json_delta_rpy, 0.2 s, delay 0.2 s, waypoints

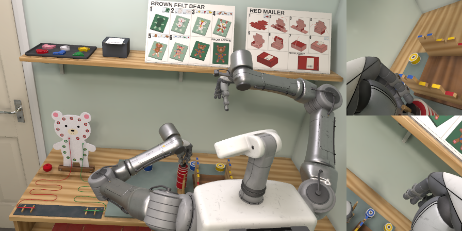R 554 -37 561, 0 0 -100, 100 0 0, 104, tips 9 -10 133, 25 112 135, 7 113 135, -11 113 131. L 621 83 202, 2 -1 -100, -68 73 -2, 13, tips 16 -35 134, 25 -66 136, 7 -63 134, -11 -43 72. Base. Camera -537 326 1058, 88 -13 -46, -11 -99 7

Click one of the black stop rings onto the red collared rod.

{"right": {"position": {"x": 0.8, "y": 0.2, "z": 0.4}}, "left": {"position": {"x": -0.9, "y": 1.3, "z": 5.2}, "rotation": {"roll": 0.3, "pitch": 0.6, "yaw": 0.0}, "grip": 0.43, "thumb": {"thumb_x": -2.0, "thumb_y": 13.2, "thumb_z": -1.1}, "index": {"index_x": 0.0, "index_y": -11.7, "index_z": -0.2}, "middle": {"middle_x": 0.4, "middle_y": -25.4, "middle_z": 3.5}, "ring": {"ring_x": 0.0, "ring_y": 0.0, "ring_z": 0.3}}, "base": {"forward": 0.0, "left": -0.1, "turn_left": 0.0}}
